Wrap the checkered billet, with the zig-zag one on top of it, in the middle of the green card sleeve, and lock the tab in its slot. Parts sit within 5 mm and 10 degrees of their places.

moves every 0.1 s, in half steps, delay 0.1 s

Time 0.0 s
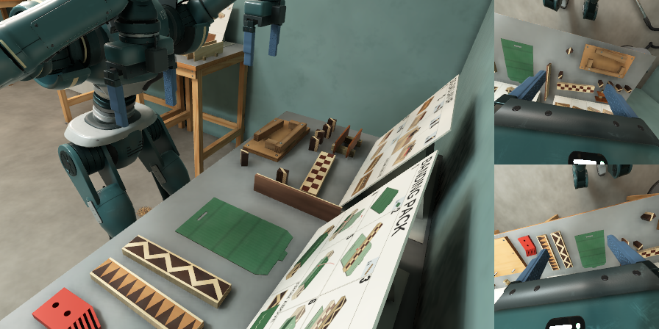C533 R458566389500600500553500585110e403544350 L512554451500600500551500586110e517504525

hold
B502497496
B507490485
B513482471
B518475461
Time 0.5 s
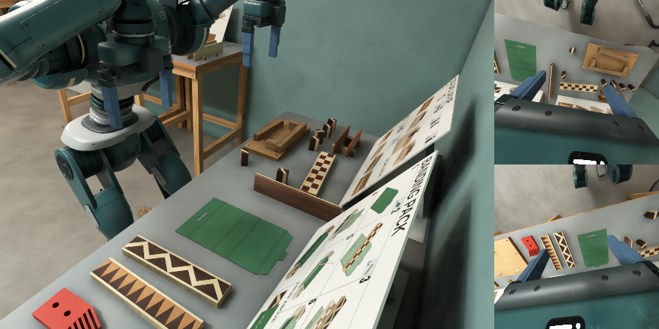C533 R456566385500600500555500583110e401544348 L511554445500600500554500584110e518504521

B520473458
B518474461
B514480469
B508489482
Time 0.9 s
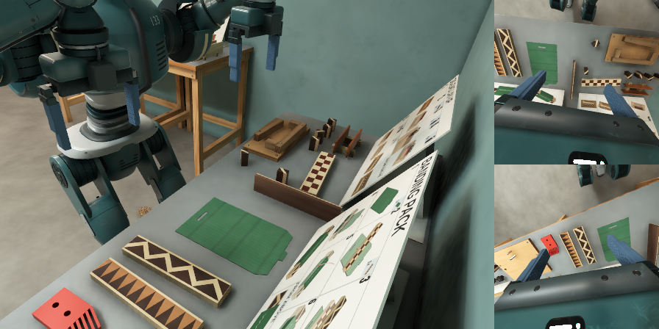C533 R444567366500600500565500576110e385544337 L506554418500600500564500577110e523504494

hold
hold
hold
hold
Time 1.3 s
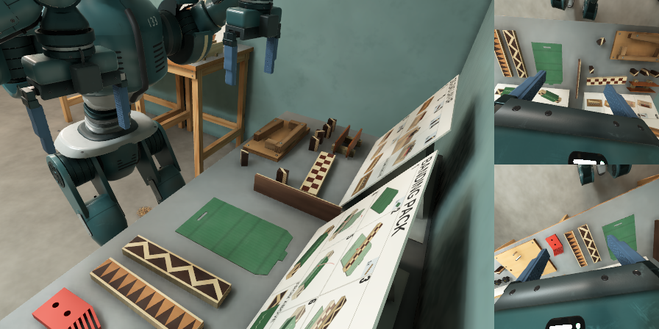C533 R442566364500600500566500575110e380544334 L505554415500600500565500576110e523504487

hold
hold
hold
R518524492500496500460e500496500 L518514506500484500460
R538550483500494500460e504494500 L536530514500464500460
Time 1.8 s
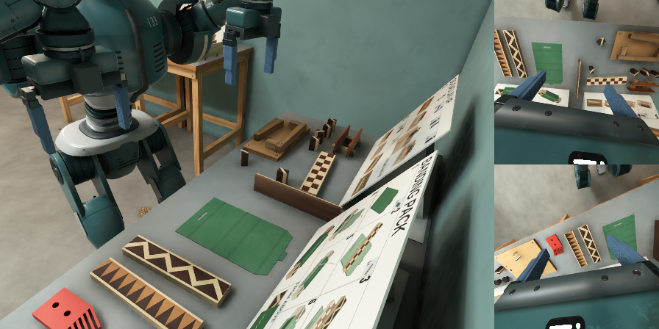C533 R442566364500600500567500575110e381544335 L505554415500600500565500576110e523504487

R557570473500490500460e512490500 L555546520500446500460
R567586467500488500460e526500499 L568556526500434500464
R572594463498488499500 L576562528500426500500
R574596464499486497500 L578562529500424500500
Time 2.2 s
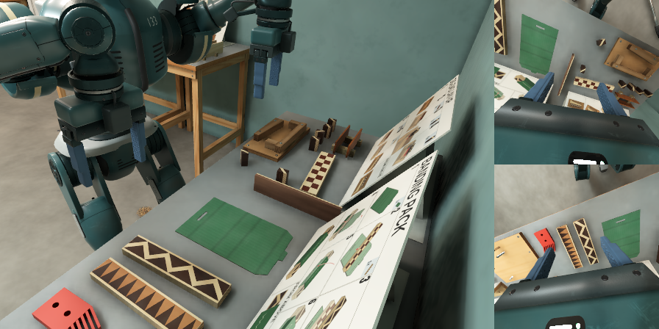C533 R453581358499600500561500579082e384543334 L516563419500600500532500595077e526508493

R575594467501486498500 L578562529500424500500
R569590468500488500500 L576562528500426500500e511522525
R557574473498490499500 L575564530500426500500e509520521
R539550481499492497500 L574562529500426500500e512528519
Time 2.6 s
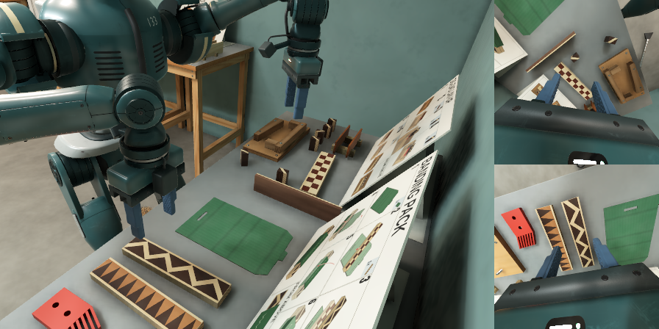C533 R469602351499600501553500585060e396551335 L533577425500600500474500597059e530514499

R519526490 L574562529501424498500e519544518
R506508497 L572566528501426498500
L565576524498436499500e516546509
L552578518498450499500e515550506
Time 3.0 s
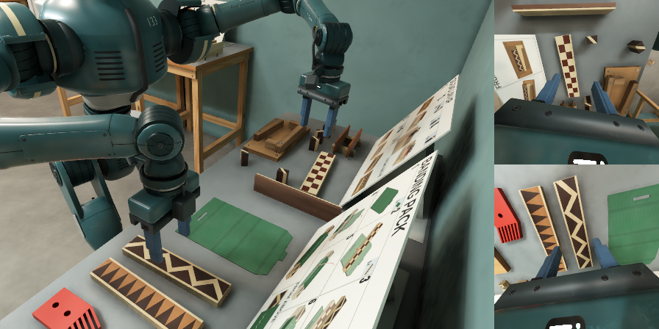C533 R474609348500600500550500587060e400554336 L550592432499600501426499567059e533522503

L536570514500466500500
L521556508501480498500
L510530503
R500500500 L502510501
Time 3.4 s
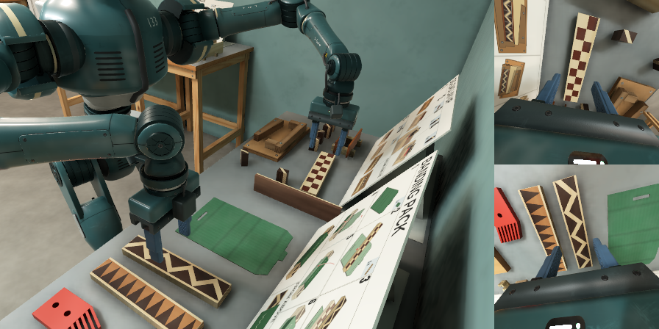C533 R474609348500600500550500587060e400554336 L558607435499600500410499543059e536531503

L500500500498500499500
hold
hold
hold
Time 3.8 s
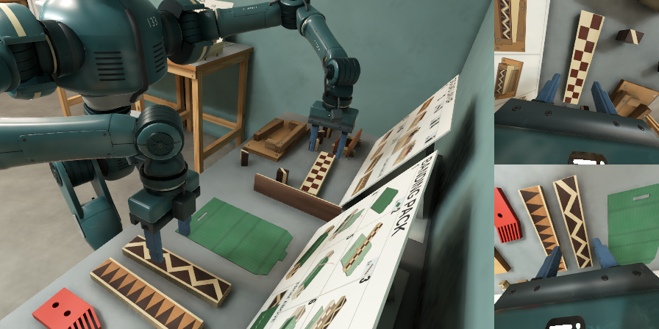C533 R474609348500600500550500587060e400554336 L558608435500600500409500542059e536531503

R501526503 L497524498
R502552504 L494550499
R503560502 L494560499
R502556501 L497556498e508538491
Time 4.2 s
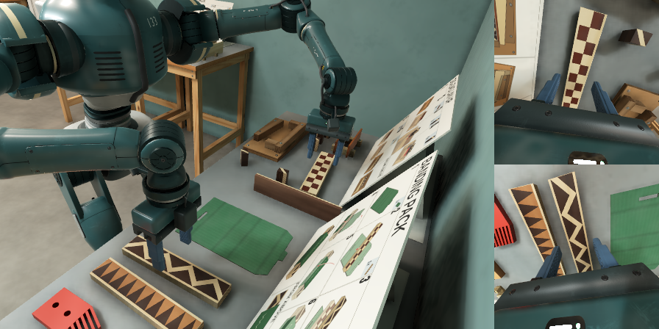C533 R474616349500600501550500587060e400557336 L558615435500600500409500543059e536533502

R499550502 L498552499e507538492
R500540500 L500542500
R500524500 L500522500
hold
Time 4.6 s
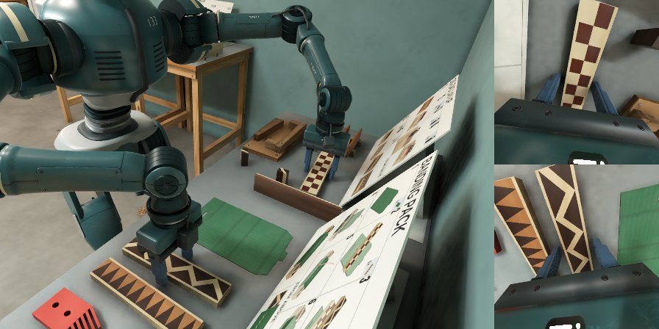C533 R474626349500600501550500587060e401561337 L557625435500600500410500543059e537540500

L500500500
hold
R498500499500500500474 L500500500500500500475
hold
R500500500
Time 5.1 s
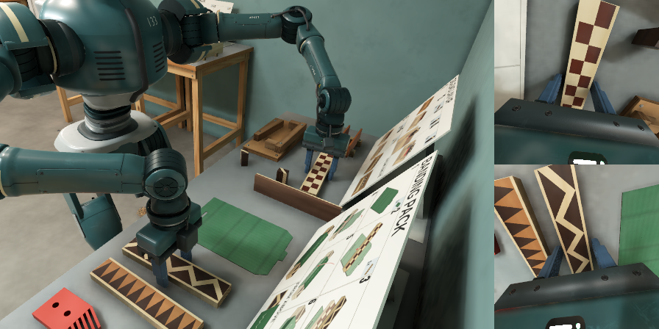C533 R474626349500600500550500587051e401562337 L557626435500600500410500543051e538540500

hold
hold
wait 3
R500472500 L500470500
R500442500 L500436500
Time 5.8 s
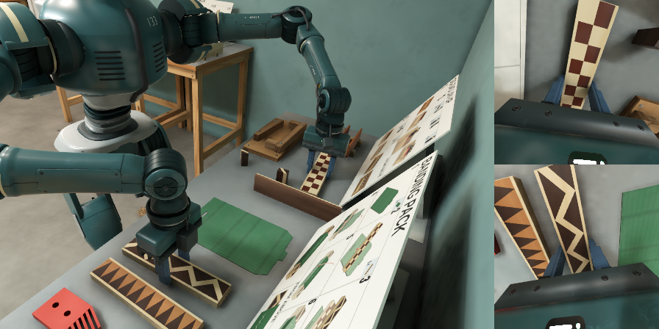C533 R474626349500600500550500587043e400562337 L557626435500600500410500543043e538540500

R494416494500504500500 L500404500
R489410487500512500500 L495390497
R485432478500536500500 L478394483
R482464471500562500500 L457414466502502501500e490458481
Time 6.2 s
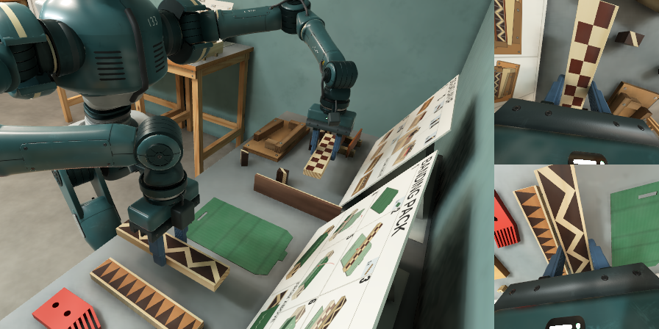C533 R473610348500600500553500585043e399555336 L557607434501600499410501543043e536533504

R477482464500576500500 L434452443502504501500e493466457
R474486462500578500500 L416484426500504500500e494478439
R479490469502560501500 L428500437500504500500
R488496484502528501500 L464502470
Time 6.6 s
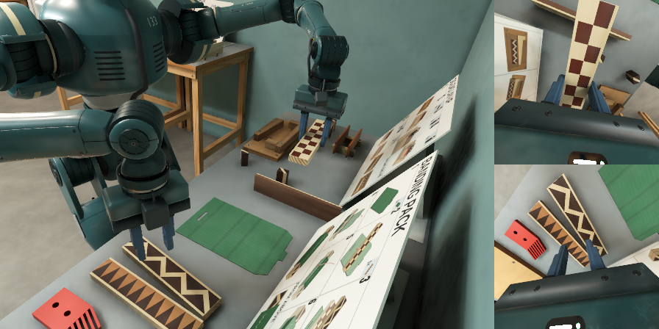C533 R469604340500600500589500546034e393553335 L543595423500600500410500544043e535526495

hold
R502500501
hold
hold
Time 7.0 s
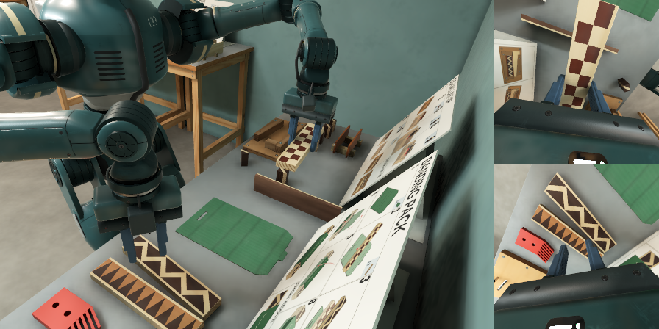C533 R467604338500600500594500534034e392553335 L539595419500600500411500545043e534526492

R507508508500482500518
R512518519500464500500
R516526528500450500500
R519530532500440500500
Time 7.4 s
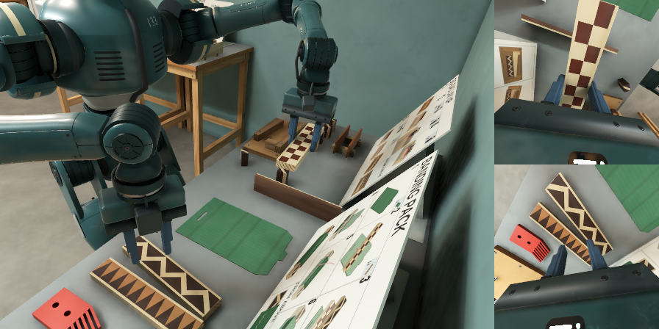C533 R469605340500600500589500546043e393553335 L539595419500600500411500545043e534526492

R517526526498448499500
R514520520498462499500
R507510511500480500500
hold
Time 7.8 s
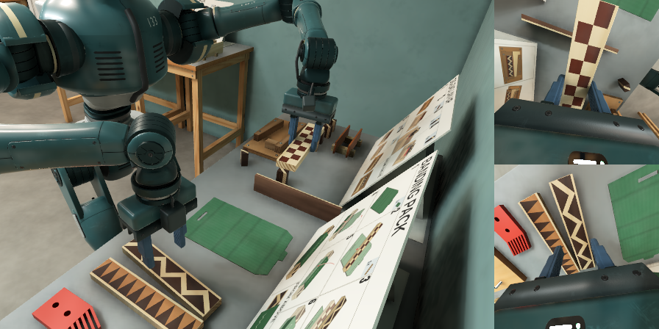C533 R472611346500600500565500576052e397556336 L539595419500600500411500545043e534526492

hold
R500500500500500500500
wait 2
R493526505
R488552509
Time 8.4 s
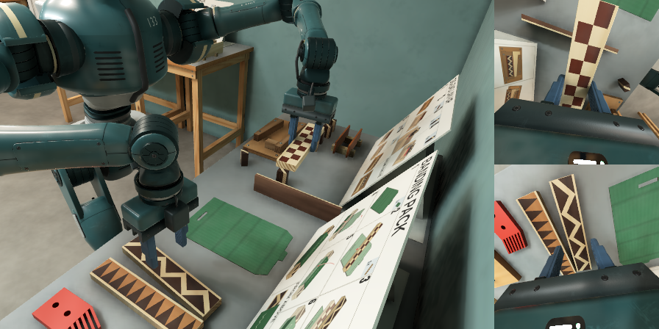C533 R472612346500600500563500578052e398556336 L539595419500600500411500545043e534526492

R489552507
R495542504
R499536502
R500532500
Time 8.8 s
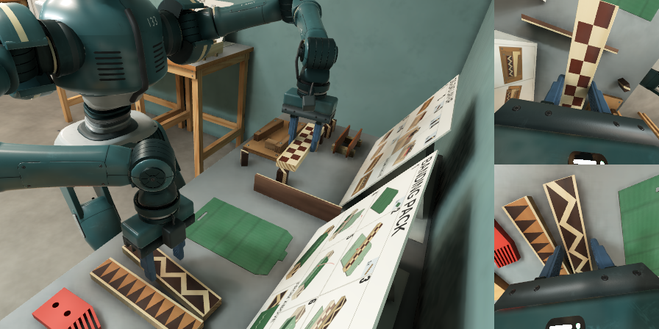C533 R470623348500600500563500578052e396560336 L539595419500600500411500545043e534526492

R501520498
R500506500
hold
hold
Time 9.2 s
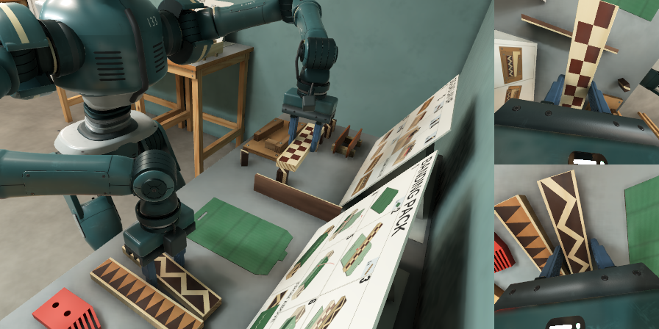C533 R470626348500600500563500578052e397562336 L539595419500600500411500545043e534526492

R500500500500500500482
hold
hold
hold
hold
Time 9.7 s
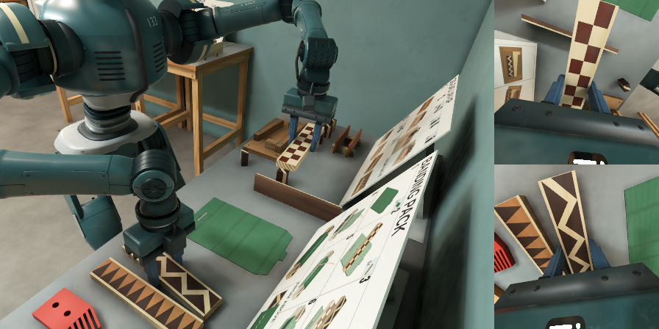C533 R470626348500600500563500578043e396562336 L539595419500600500411500545043e534526492

hold
R500468500 L479506484
R498436499500502500500 L457512466500502500500
R494416490500508500500 L439518449500504500500
R491412483500520500500 L426524436500504500500
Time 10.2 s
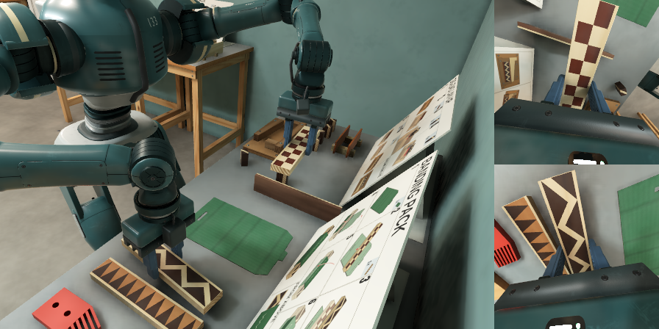C533 R470620348500600500563500578043e396560336 L535597415500600500411500546043e534526488

R486434473500544500500 L419526432500504500500
R481462466500568500500 L416526430499506502500e475506419
R478480457502580501500 L416526430e469506417
R478484455500580500500 L417526431500504500500
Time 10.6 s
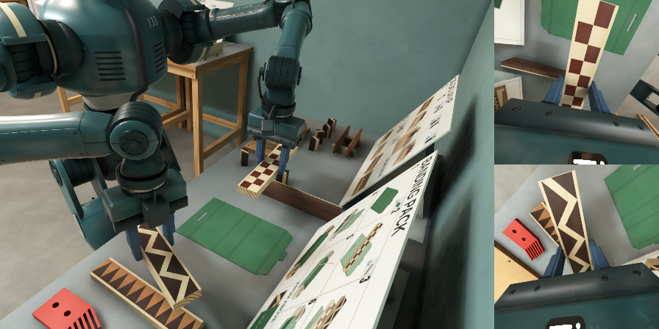C533 R467606342500600500585500553043e392554335 L517602400500600500413500549043e530527471

R476486454500582500500 L416526430498506499500
R476486454500580500500 L421528433
R476484454500578500500e478486499 L434540446499504502500
R478484457498576499500 L451554460
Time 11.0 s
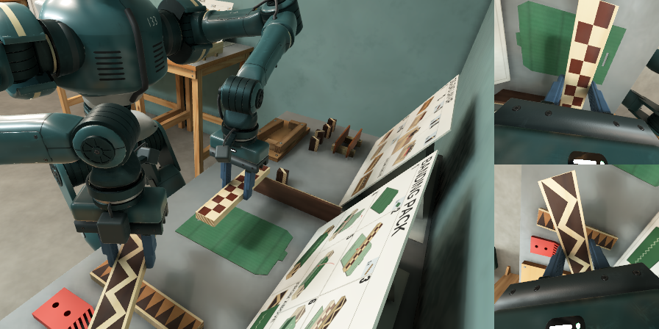C533 R462602332500600500600500494043e387553334 L499608385500600500414500552043e521531453

R482490467500560500500 L477558480
R488492477500542500500 L494552494498500499500
R494496487500522500500 L500532500
hold
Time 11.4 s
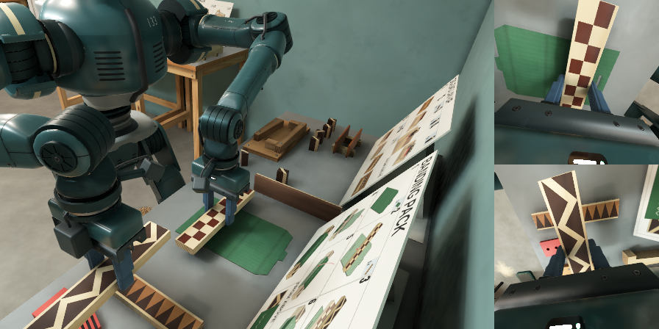C533 R458600324500600500586500450043e384551334 L493620380500600500415500553043e516539445

hold
hold
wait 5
L503506502500498500500
L506512506500496500500
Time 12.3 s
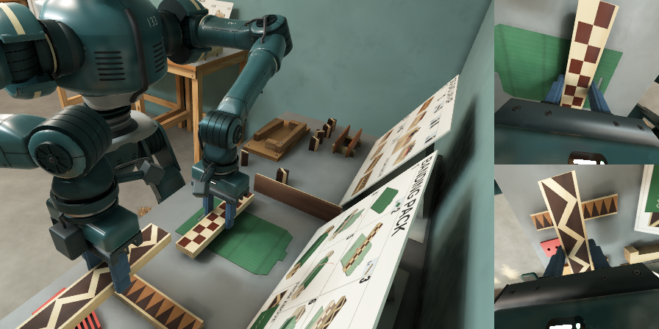C533 R458600324500600500585500447043e384551334 L493622380500600500415500553043e516540445

L504512505
L501510503
L500508500
L500506500
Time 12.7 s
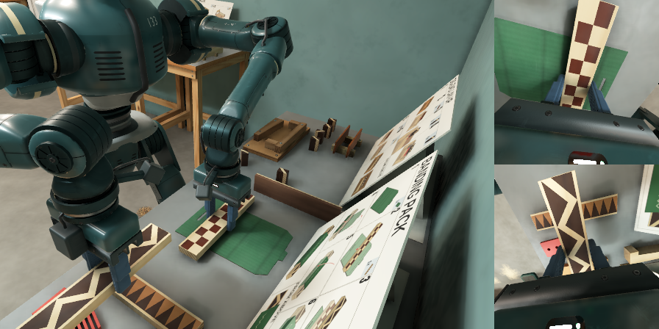C533 R458600324500600500585500447043e384551334 L494624381500600500414500551043e517541446

L500504500
hold
hold
L500502500500500500515
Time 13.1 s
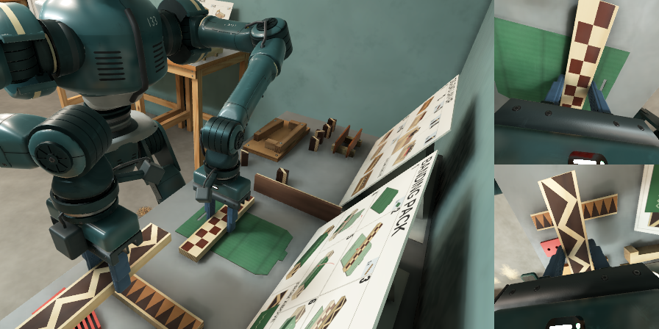C533 R458600324500600500585500447043e384551334 L494625381500600500414500551043e517541445

hold
hold
hold
hold
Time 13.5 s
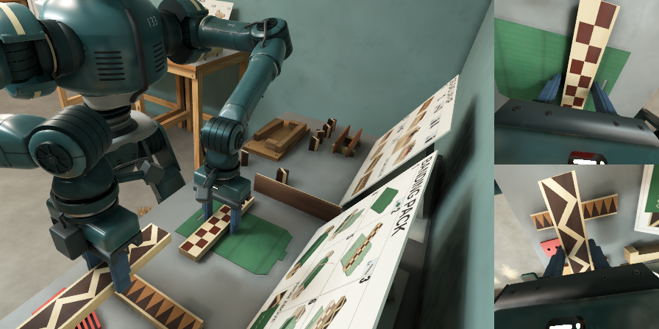C533 R458600324500600500585500447043e384551334 L494625380500600500414500551058e517541445

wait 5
L500490500
L499468502
L500448500
L500438500
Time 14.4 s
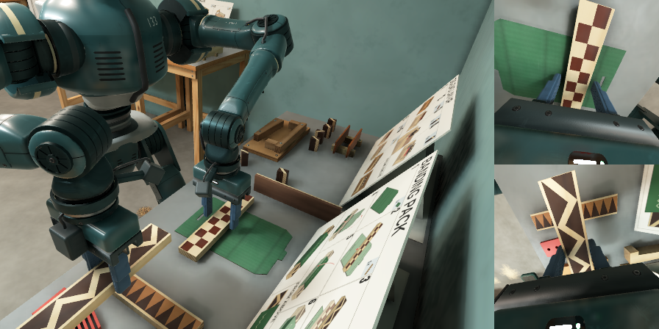C533 R458600324500600500585500447043e384551334 L494621381500600500414500551058e517540446

R506500513 L505436519e510458522
R520504533 L517442554e528450551
R536508558 L526458582e541456572
R551512580 L531480601e547470587
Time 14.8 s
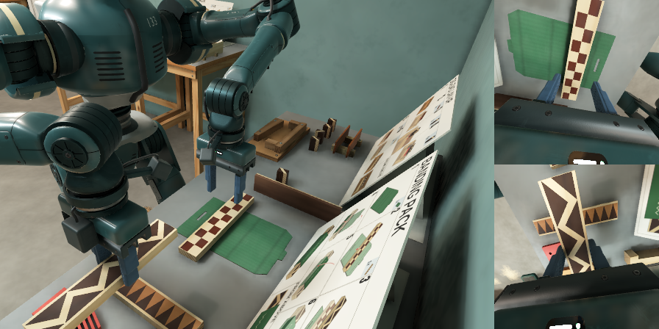C533 R461601328500600500585500447043e385551334 L496607388501600500414501551058e520530452

R559514590 L532496609502500501500e544480595
R562516593 L534500610e538484598
R561516595500498500500 L534498610
R560516597 L533498611
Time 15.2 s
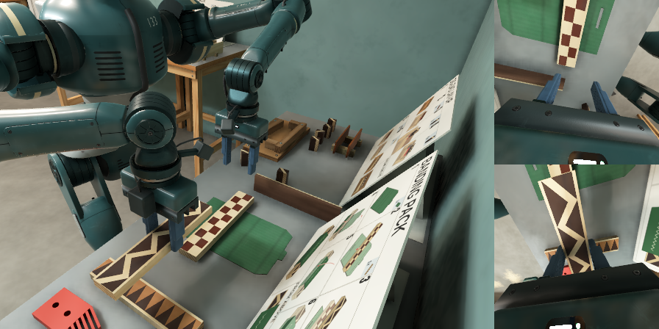C533 R474604349500600500585500448043e398553335 L503606412500600500414500552058e530525473

R561514595 L532500609
R561514595 L533500607
R560518592 L528500592
R557524589500498500500 L519498567e496504574
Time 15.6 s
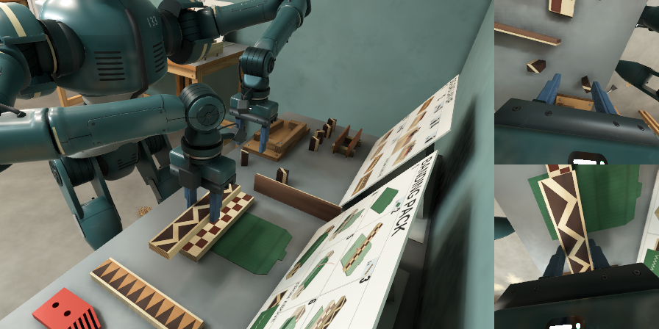C533 R487607370500600500586500448043e415555341 L509605435500600499414500551058e534525499

R543534569 L513500542
R523546536 L506500517
R508540514 L501500503
R502518504
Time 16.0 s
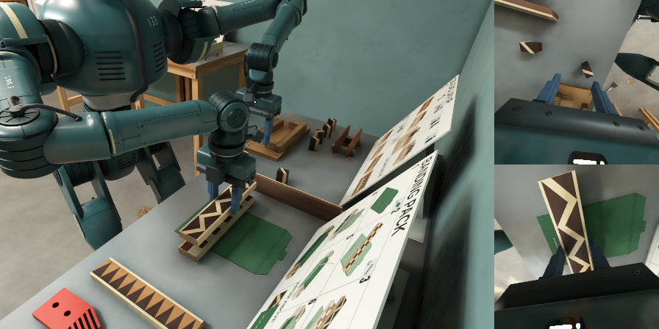C533 R495616383499600500586501449043e428559348 L511605443500600500414500552058e534526510

hold
hold
hold
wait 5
R497514501498502499500
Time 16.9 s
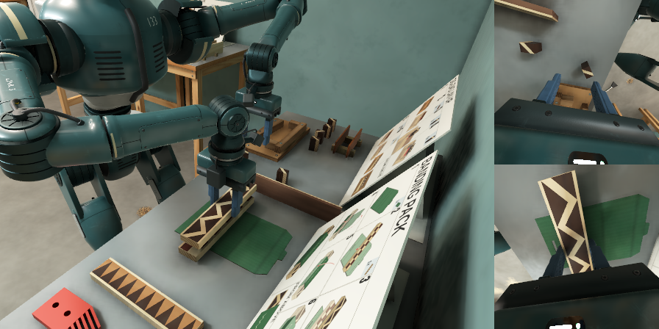C533 R495617383500600500586500449043e428561348 L511605443500600500414500552058e534526510

R495526501
R495524501
R497512501
R499508502
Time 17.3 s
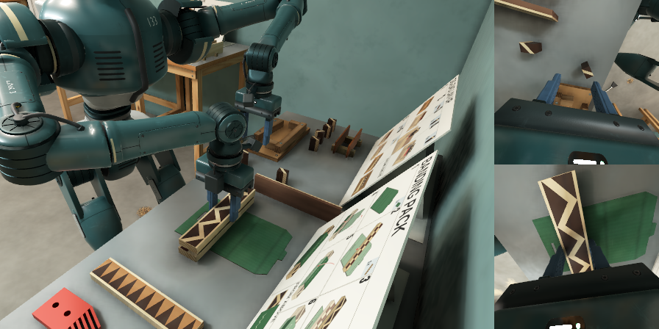C533 R494621383500600500586500448043e427562348 L511605443500600500414500552058e534526510

R500506500
hold
R501502498
hold
R500502500
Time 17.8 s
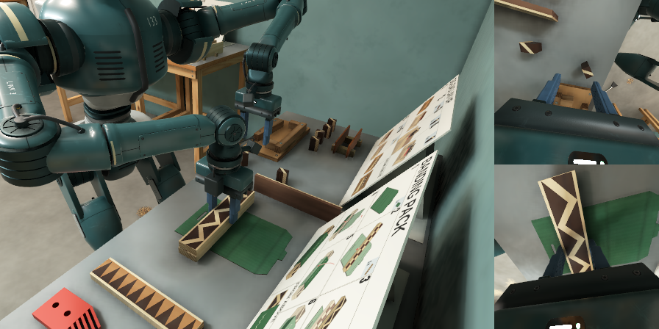C533 R494622383500600500586500448043e427563348 L511605443500600500414500552058e534526510

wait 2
R500502500500502500540 L500500500500500500460
R500502500500502500540 L500500500500500500460
R500502500500500500540 L500500500500500500460
R500500500500500500540 L500500500500500500460
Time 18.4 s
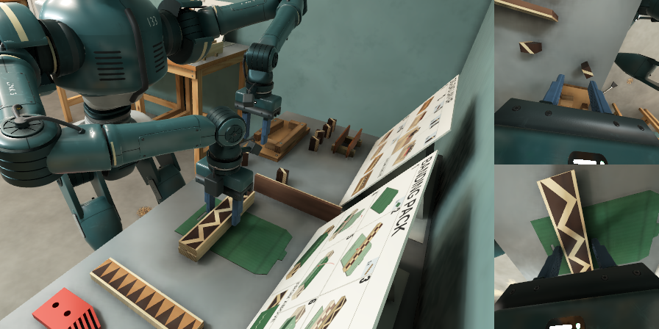C533 R494622383500600500585500447060e427563348 L511605443500600500414500552041e534526510

R500500500500500500540 L500500500500500500463
R500500500498500499536
hold
R500500500500500500500
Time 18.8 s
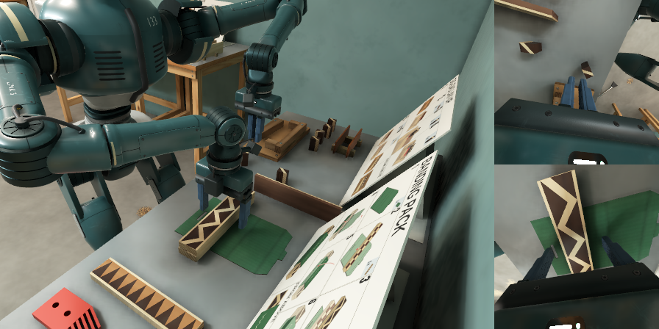C533 R494622383500600499585499448096e427563348 L511605443500600500414500552005e534526510

hold
hold
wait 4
R500488500
R500468500
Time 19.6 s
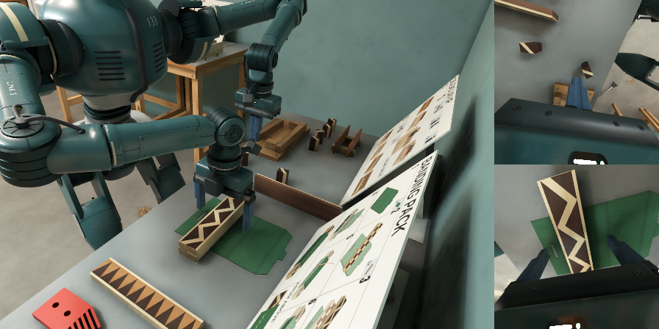C533 R494622383500600500585500448110e427563348 L511605443500600500414500552000e534526510

R495464501510500494500 L491504488
R483480506525500485500 L474510464502500501500
R470494508543500474500 L454516439502500504500
R461496512560498463500 L439522418504500505500e498498383
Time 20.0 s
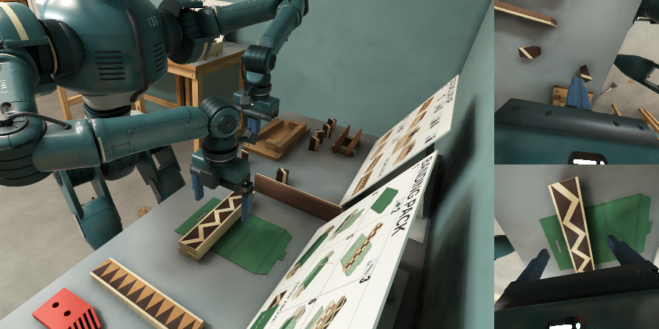C533 R493616384506599508585499448110e422563345 L509606440500600500414499552000e534526505

R456492516568498458500 L431526407503500506500e487504370
R452486516572500456500 L428528405503500506500e477514371
R454486512568500458500 L430530409501500505500e471522382
R461492507559500462500 L436534415501500505500e466530395
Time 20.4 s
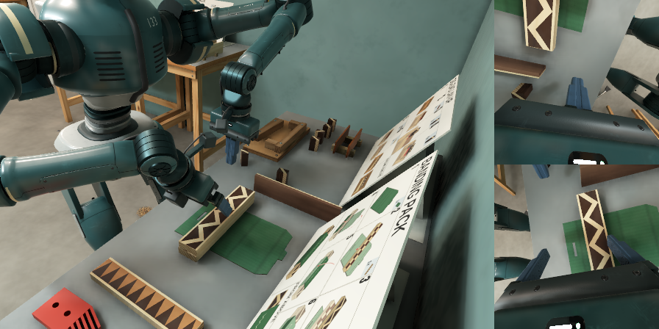C533 R483614387533578554585500448110e392575339 L495612420495600504414494551000e532527477

R474506506541500473500 L449542429
R488528500520500489500 L468550451
R497540501 L486542473
R499542502 L496520491
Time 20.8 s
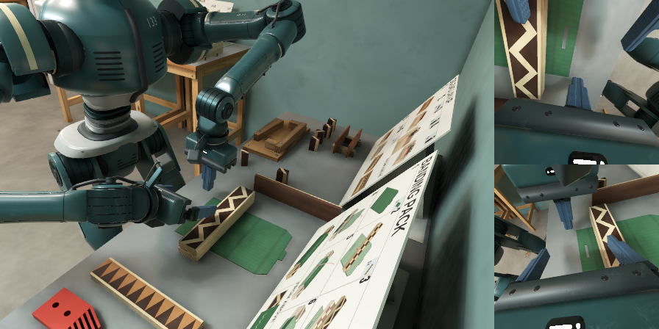C533 R477616388545551573585500447110e377583343 L483621405493600505415491551000e525534458

R496546500500500504500
R495544501
hold
hold
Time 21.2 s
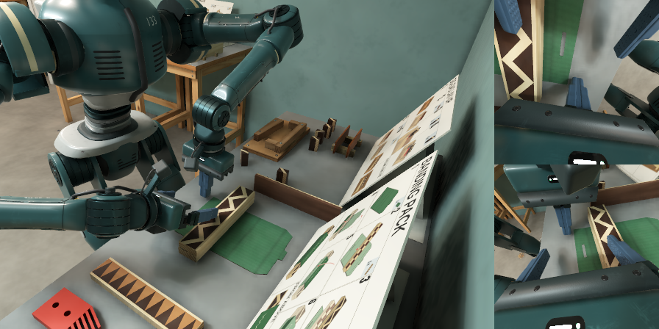C533 R478617388550547573585492447110e376585344 L483623404493600504415492551000e524536456

hold
hold
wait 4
L505502496
hold
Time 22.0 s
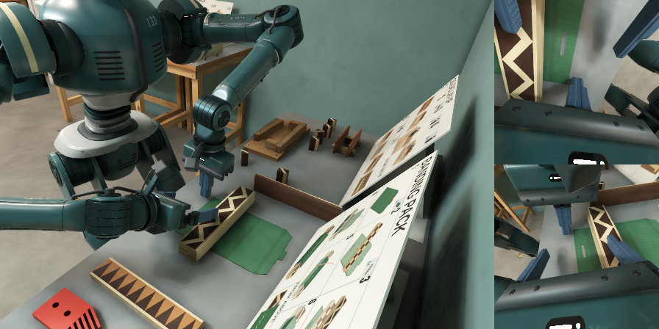C533 R478617388550547573585491447110e376585344 L483623404493600504415492551000e525536456

hold
hold
L504508498501500503500
L505514496501498503500
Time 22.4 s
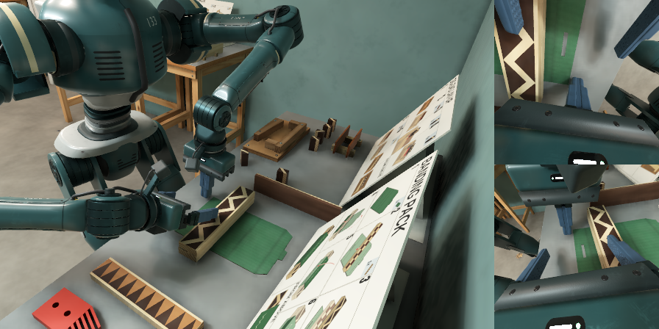C533 R478617388550547573585491447110e376585344 L483623404493600504415492551000e525536456

L505514496
L502512497
hold
L501508498
hold
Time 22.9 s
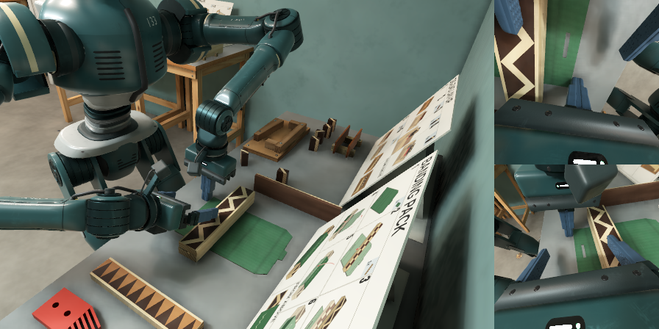C533 R478617388550547573585491447110e376585344 L484625403492600504414491551000e525538456

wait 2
L504506493
L509506489
L511506488
L511506488
L513506489
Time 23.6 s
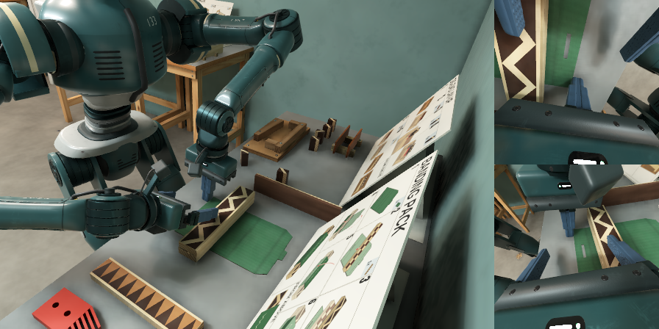C533 R478617388550547573584491447110e376585344 L484625403492600505414490551000e525538456

hold
L511506488
hold
hold
